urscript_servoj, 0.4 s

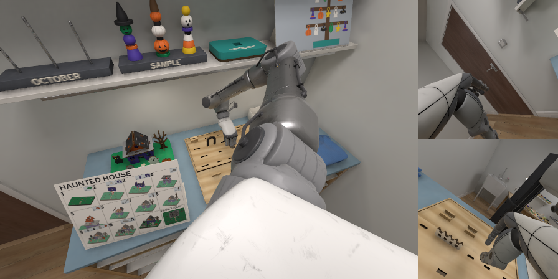R joints 34 91 -73 91 122 -82 -145, 295 -610 927, -8 3 -100, -77 63 8, 8, tips 16 33 135, 16 68 135, 7 47 80, -11 44 71. L joints -10 52 -20 132 -7 -50 57, 518 351 1044, 47 0 -88, -88 1 -47, 104, tips 9 10 133, 25 -112 135, 6 -113 135, -11 -113 131. Torso joints 872. Base. Head -58 47. Camera 91 -74 1570, 36 -58 -73, -85 -53 0
servoj([0.5876, 1.5801, -1.2790, 1.5941, 2.1217, -1.4295, -2.5298]) # right
rq_move(236) # right
set_thumb([0.016, 0.033, 0.135]) # right
set_index([0.016, 0.068, 0.135]) # right
set_middle([0.007, 0.047, 0.080]) # right
set_ring([-0.011, 0.044, 0.071]) # right
servoj([-0.1790, 0.9066, -0.3432, 2.3069, -0.1261, -0.8645, 1.0013]) # left
rq_move(0) # left
set_thumb([0.009, 0.010, 0.133]) # left
set_index([0.025, -0.112, 0.135]) # left
set_middle([0.006, -0.113, 0.135]) # left
set_ring([-0.011, -0.113, 0.131]) # left
set_torso([0.872])
set_base([0.000, 0.000, 0.0000])
set_head([-1.0142, 0.8206])

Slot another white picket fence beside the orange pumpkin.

servoj([0.5911, 1.5799, -1.2786, 1.6004, 2.1195, -1.4304, -2.5204]) # right
rq_move(238) # right
set_thumb([0.016, 0.034, 0.135]) # right
set_index([0.016, 0.067, 0.135]) # right
set_ring([-0.011, 0.044, 0.070]) # right
servoj([-0.1794, 0.9093, -0.3398, 2.3000, -0.1201, -0.8559, 1.0022]) # left
set_base([-0.021, -0.026, -0.0004])
